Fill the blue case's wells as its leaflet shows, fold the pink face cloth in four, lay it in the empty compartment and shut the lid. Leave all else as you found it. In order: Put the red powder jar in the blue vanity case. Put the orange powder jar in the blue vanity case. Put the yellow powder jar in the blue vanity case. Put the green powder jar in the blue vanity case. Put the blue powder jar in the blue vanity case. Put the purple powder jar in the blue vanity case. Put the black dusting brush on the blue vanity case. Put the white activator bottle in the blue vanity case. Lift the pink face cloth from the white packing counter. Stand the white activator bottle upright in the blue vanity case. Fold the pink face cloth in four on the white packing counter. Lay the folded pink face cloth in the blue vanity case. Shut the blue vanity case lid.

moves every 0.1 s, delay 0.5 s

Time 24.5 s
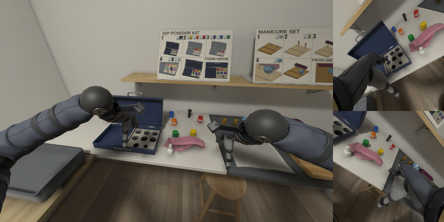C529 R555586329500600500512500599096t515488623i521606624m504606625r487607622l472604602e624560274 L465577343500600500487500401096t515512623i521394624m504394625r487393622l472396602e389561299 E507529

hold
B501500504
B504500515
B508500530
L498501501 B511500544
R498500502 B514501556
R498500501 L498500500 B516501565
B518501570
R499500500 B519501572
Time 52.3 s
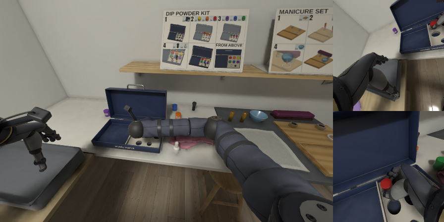C534 R463613382449571549570501571035t514521625i524570626m506571625r490543556l478542551e549577335 L410575308500600500541500409096t515512623i521394624m504394625r487393622l472396602e368559231 E476534

R502484500m500504501e502491502
R509478496499498498500i500501500e511486503
R520478489496494495500m500499500r500498504l501499503e524483503
R532482484494491492500i500501500r500499503l500499503e535484501
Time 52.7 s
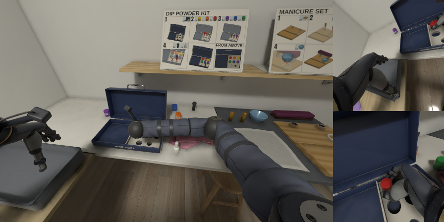C534 R463613382449571549570502571041t514518625i524574626m506574625r490543556l478542551e549577335 L410575308500600500541500409096t515512623i521394624m504394625r487393622l472396602e369559231 E476534

R538485481493489489500r500498507l501498506e540482499
R539487481494487489500t501499500i500501500m500501500r500499504l500499503
R536489484494486489500m500501500r500500504l500500503
R532490489496485490500i500501500r500500502l500500502
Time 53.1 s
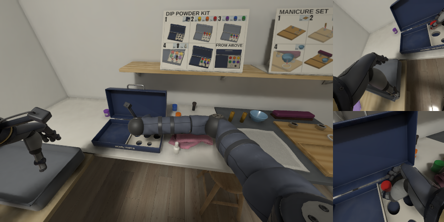C534 R466607381449573547568501573043t514518625i524575626m506577626r490543556l478542551e554572336 L410576308500600500541500409096t515512623i521394624m504394625r487393622l472396602e369559231 E476534

R527492493497484491500r500500502
R524494498498484492500t500499500i500501500
R521495502499483493500r500499501l501500501
R520496504499483493500i500501500m500501500r500499501
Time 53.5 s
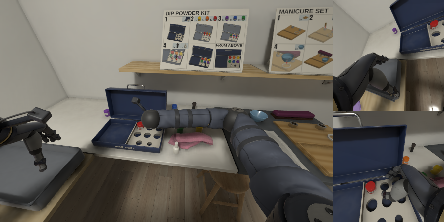C534 R482601373454583531555499584044t515518625i524576626m506576625r490541562l478540556e572565335 L410575308500600500541500409096t515512623i521394624m504394625r487393622l472396602e368559231 E476534

R520497506500484493500r500499501
R520498509501484492500t500499500i500501500m500501500l500499501
R520499511502484492500e520492488
R520500512502484492500i500501500m500501500
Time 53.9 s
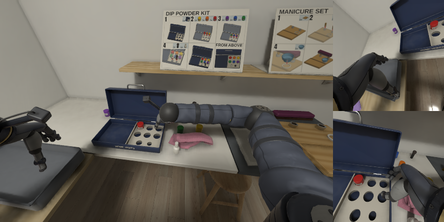C534 R492598370460589519537496593045t515517625i524577626m506577625r490541564l478540558e583562331 L410575308500600500541500409096t515512623i521394624m504394625r487393622l472396602e368559231 E476534

R520500512503484492500
R519500515504484492500t500499500i500501500m500501500
R518501520504484492500
R516502525504484492500t500498500i500501500m500501500
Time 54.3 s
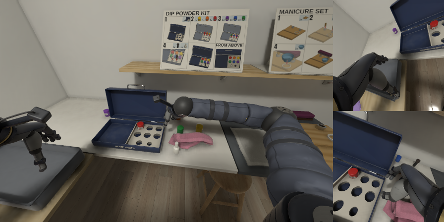C534 R502597373467594509509493599047t515516625i524578626m506578625r490540566l479539559e596558324 L410575308500600500541500409096t515512623i521394624m504394625r487393622l472396602e368559231 E476534

R515502531504484493500
R513502538504484493500i500501500m500501500
R512502543504483493500
R510503545504484494500t500499500i500501500m500501500
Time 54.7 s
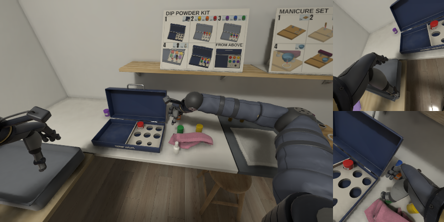C534 R511597379477597507484489598048t515515625i524578626m506579625r490540566l479539560e602557320 L410575308500600500541500409096t515512623i521394624m504394625r487393622l472396602e368559231 E476534

R509503544504485494500i500501500
R507505535504488495500
R505510521503493497500e489500507
R503510509502497499500e496502502
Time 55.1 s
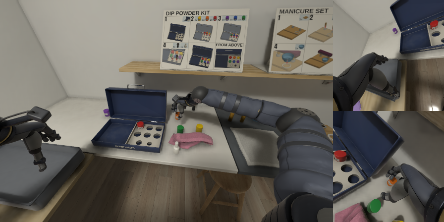C534 R517598394486599508459487590051t515514625i524579626m506580625r490540566l479539560e600557322 L410575308500600500541500409096t515512623i521394624m504394625r487393622l472396602e368559231 E476534

Re499501501
hold
hold
R500500500
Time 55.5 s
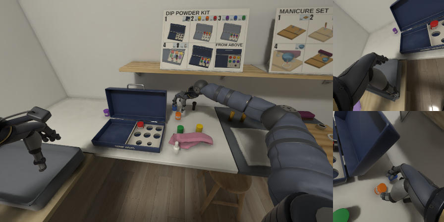C534 R521600410491599510441487580052t515513625i524580626m506580625r490540566l479539560e593558327 L410575308500600500541500409096t515512623i521394624m504394625r487393622l472396602e369559231 E476534

R500504500
R500510500
R500516500t500501500i500499500m500499500
R499520500
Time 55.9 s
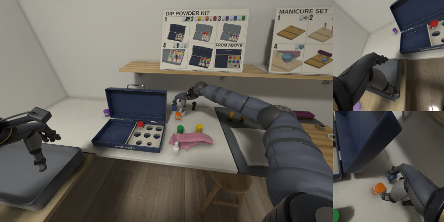C534 R521602412491599511440486579052t515513625i524580626m506580625r490540566l479539560e592559327 L410575308500600500541500409096t515512623i521394624m504394625r487393622l472396602e368559231 E476534

R499520499t500504500i500498500m500498500
R500517499t500501500i500499500m500499500
R501511500
hold
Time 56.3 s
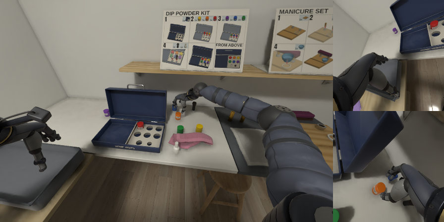C534 R521605412491599511440486579052t515513625i524580626m506580625r490540566l479539560e592560327 L410575308500600500541500409096t515512623i521394624m504394625r487393622l472396602e368559231 E476534

hold
Rt500504500i500496500m500496500
Rt500505500i500495500m500495500
Rt500505500i500494500m500495500
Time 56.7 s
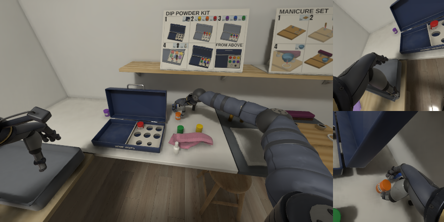C534 R521612411491599511440486579048t515516625i524579626m506579625r490540566l479539560e592562327 L410575308500600500541500409096t515512623i521394624m504394625r487393622l472396602e368559231 E476534

R500500500t500505500i500494500m500495500
Rt500505500i500494500m500495500
Rt500505500i500494500m500495500
Rt500500499i500499500m500495500
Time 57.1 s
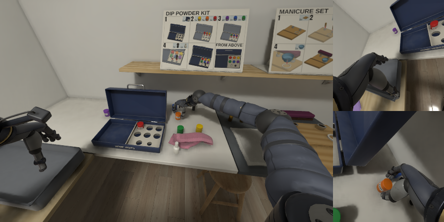C534 R521613412491599511440486579045t515517625i524577626m506577625r490540566l479539560e592563327 L410575308500600500541500409096t515512623i521394624m504394625r487393622l472396602e368559231 E476534

Rt500505499i499497499m500498499
Rt501511498i499495499m500497499r500501498l500501498
Rt501517497i499493498m500496498r500500497l501500497
R500498499t502517496i499492498m500494498r500500497l501500497
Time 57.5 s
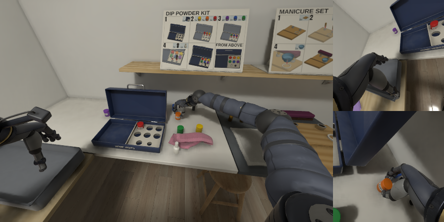C534 R521613412491599511440486579035t515521625i524571626m506571625r490540566l479539560e592563327 L410575308500600500541500409096t515512623i521394624m504394625r487393622l472396602e368559231 E476534

R499490498i499491498m500493498r500500497l501501497
R499481495r500500497l501500498
R495478482501499500500r500500497l500500498
R491479467r500500497l500500498
R490479458
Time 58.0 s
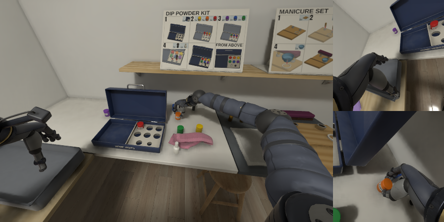C534 R521613412491599511440486579032t515523625i524569626m506569625r490540563l479539557e592563327 L410575308500600500541500409096t515512623i521394624m504394625r487393622l472396602e368559231 E476534

R489479454501500501500r500501498l500501498e519490487
R486479454
R481482456501499501500
R472487461502499502500r499501499l500501499
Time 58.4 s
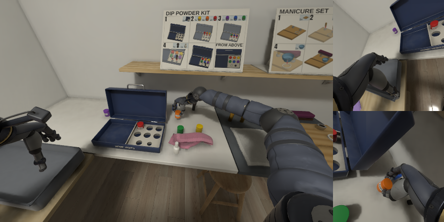C534 R519605404492599512440485578031t515523624i524569626m507569625r491540559l479540554e596560324 L410575308500600500541500409096t515512623i521394624m504394625r487393622l472396602e368559231 E476534

R463493468502498503500
R455500480501495503500
R451507492500493502500r500501499e470501521
R450509502499493500500
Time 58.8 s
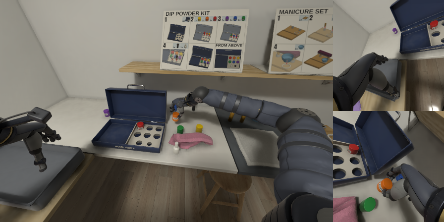C534 R514597387490599514440483578031t515523624i524569626m507569625r491541558l479541552e602557320 L410576308500600500541500409096t515512623i521394624m504394625r487393622l472396602e368559231 E476534

R451509509498494499500
R459511513497496497500
R469513515497498496500
R483516510498499497500
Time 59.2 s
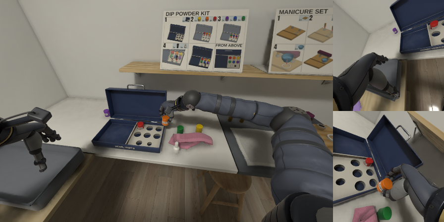C534 R495596375486598515436479574031t515523624i524569626m507569625r490542557l478541551e595558325 L410576308500600500541500409096t515512623i521394624m504394625r487393622l472396602e368559231 E476534

R495518504
R501511501
hold
hold
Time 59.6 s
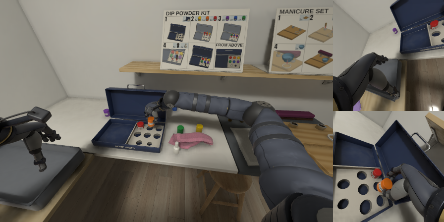C534 R477601380489599510430485570031t515523624i524569626m507569625r490542556l478542551e577558334 L410575308500600500541500409096t515512623i521394624m504394625r487393622l472396602e369559231 E476534

R500500499
hold
hold
hold
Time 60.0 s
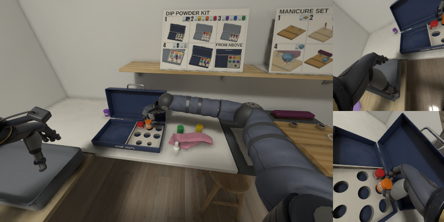C534 R476606381490599510430486570031t515523624i524569626m507569625r490542556l478542551e574561334 L410575308500600500541500409096t515512623i521394624m504394625r487393622l472396602e368559231 E476534

hold
R501501500
R501502501
R502504501
R502505500
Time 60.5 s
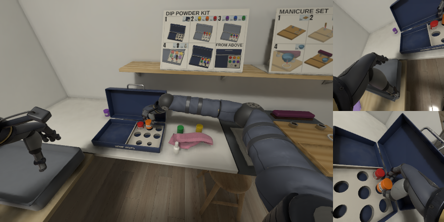C534 R476606381490599510430486570031t515523624i524569626m507569625r490542556l478542551e575561334 L410575308500600500541500409096t515512623i521394624m504394625r487393622l472396602e368559231 E476534

R501508500
R500510500e500500500
R500511500e500500500
R500509500e499504500
Re499504500
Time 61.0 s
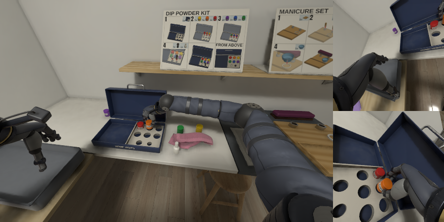C534 R476607381490599510430486570031t515523624i524569626m507569625r490542556l478542551e575561334 L410575308500600500541500409096t515512623i521394624m504394625r487393622l472396602e368559231 E476534

hold
R500500500
hold
Rt501511498i499493499m499494498
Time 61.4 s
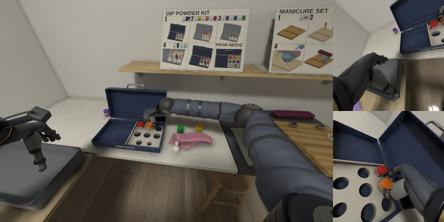C534 R477611381490599510430486570031t515523624i524569626m507569625r490542556l478542551e575562334 L410575308500600500541500409096t515512623i521394624m504394625r487393622l472396602e368559231 E476534

Rt500504499i500498499m500498499
Rt500499500i500501500m500501500
Rt500498500i500502500m500502500
Rt500497500i500503500m500503500
Rt500496500i500504500m500504500
Rt500498500i500504500m500504500r500500501l500500501
Ri500502500r500500503
R500498500r500499503l501498505
